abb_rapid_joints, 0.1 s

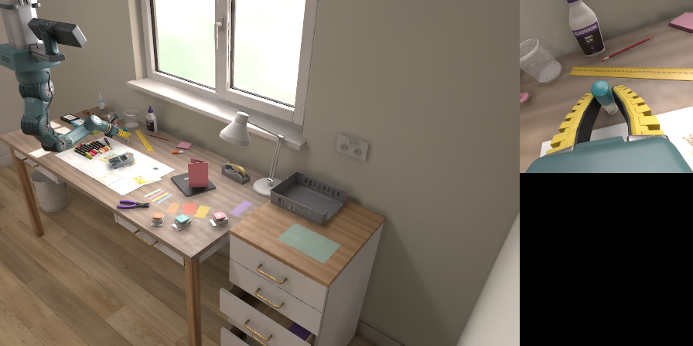R joints -120 -23 46 62 -42 -42 -127, -117 493 3, 3 83 -56, 100 -4 0, 21. Torso joints 349. Base. Camera 1763 -777 1048, -50 70 -51, 79 60 5
MoveAbsJ [-120.3,-23.2,46.4,61.9,-41.7,-41.9,-126.7], vmax, fine, tool0;
g_MoveTo 21.0;
Set_torso [349.4];
Set_base [0.0,0.0,0.0];

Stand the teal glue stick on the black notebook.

MoveAbsJ [-120.4,-23.7,47.2,62.4,-41.1,-42.6,-127.5], vmax, fine, tool0;
g_MoveTo 16.6;
